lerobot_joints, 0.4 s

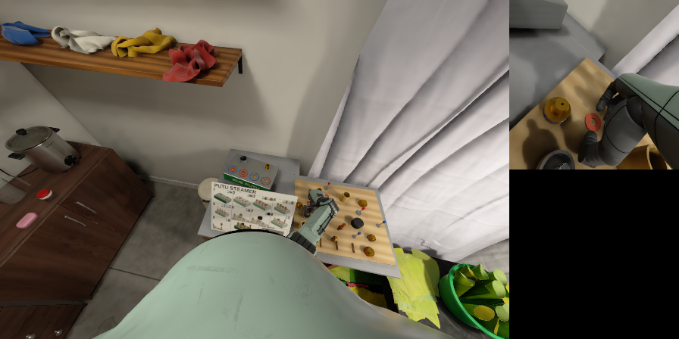R joints 48 24 46 32 -44 -54, 549 -364 786, 0 0 -100, 98 -19 0, 27, tips 22 25 128, 22 88 130, 8 53 89, -13 48 79. Torso joints 793. Base. Camera 104 30 1767, 60 -6 -80, -7 -100 2
{"j1.pos": 47.7, "j2.pos": 24.5, "j3.pos": 46.0, "j4.pos": 31.9, "j5.pos": -44.4, "j6.pos": -54.4, "grip.pos": 23, "thumb_x.pos": 22.3, "thumb_y.pos": 24.6, "thumb_z.pos": 128.3, "index_x.pos": 22.3, "index_y.pos": 87.7, "index_z.pos": 129.6, "middle_x.pos": 7.9, "middle_y.pos": 52.9, "middle_z.pos": 89.2, "ring_x.pos": -13.4, "ring_y.pos": 48.4, "ring_z.pos": 79.5, "t1.pos": 793.2, "forward.pos": 0.0, "left.pos": 0.0, "turn_left.pos": 0.0}

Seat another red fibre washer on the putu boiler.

{"j1.pos": 47.7, "j2.pos": 24.5, "j3.pos": 45.8, "j4.pos": 31.9, "j5.pos": -44.3, "j6.pos": -54.4, "grip.pos": 18, "thumb_x.pos": 22.3, "thumb_y.pos": 29.6, "thumb_z.pos": 128.3, "index_x.pos": 22.3, "index_y.pos": 83.7, "index_z.pos": 130.6, "middle_x.pos": 7.9, "middle_y.pos": 52.8, "middle_z.pos": 88.8, "ring_x.pos": -13.4, "ring_y.pos": 48.6, "ring_z.pos": 78.9, "t1.pos": 793.1, "forward.pos": 0.0, "left.pos": 0.0, "turn_left.pos": 0.0}
